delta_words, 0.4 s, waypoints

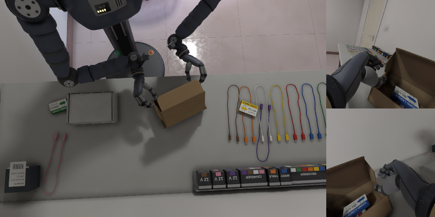R -39 849 155, 69 39 -61, -48 -38 -79, 28, tips 15 25 125, 21 69 126, 3 68 125, -12 68 122, -27 70 110. L 165 848 253, 5 39 -92, -92 39 11, 28, tips 15 -25 124, 21 -69 125, 4 -69 125, -12 -68 122, -28 -71 109. Base. Camera 1778, 1 99 14, 100 -1 0

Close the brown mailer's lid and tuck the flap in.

R left 30 down 4 near 23 tipaway 4 ccw 5 tipleft 8 close 1t500500500i500500500m500500500r500500500l500500500 L right 44 down 3 away 16 tipaway 13 cw 5 tipleft 5 open 1t500500500i500500500m500501500r500501500l500501500 B500500500
